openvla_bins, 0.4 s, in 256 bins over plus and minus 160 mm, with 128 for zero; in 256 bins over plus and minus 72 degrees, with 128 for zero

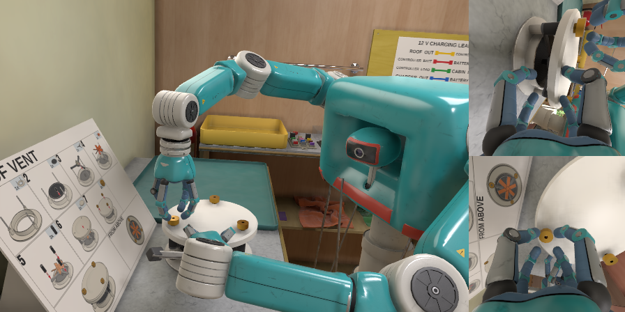R -125 115 752, -6 96 28, 90 18 -39, 34, tips 0 -23 123, 23 0 123, 0 24 123, -23 0 122. L -51 185 708, -4 15 99, -66 -75 8, 53, tips 0 37 123, 29 0 123, 0 -29 122, -40 0 123. Base. Camera 454, 6 -96 -29

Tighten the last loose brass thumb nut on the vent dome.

145 113 123 131 74 112 74 128 128 128 128 128 128 128 128 128 128 128 128 128 128 128 128 128 128 68 128 126 128 123 128 126 128 133 126 133 128 127 128 128 128
